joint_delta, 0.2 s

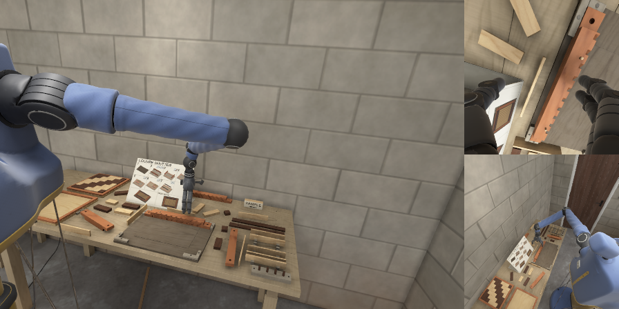R joints 44 81 -69 107 -68 -14 -63, 528 -623 106, 1 0 -100, -100 10 -1, 130, tips 0 -77 177, 15 75 179, -15 76 178. Torso joints 921. Base. Camera -637 -641 790, 94 -18 -29, -16 -98 9

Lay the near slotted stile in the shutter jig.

R501498507434509523431501t500499499i500500500m500500500 B500500500
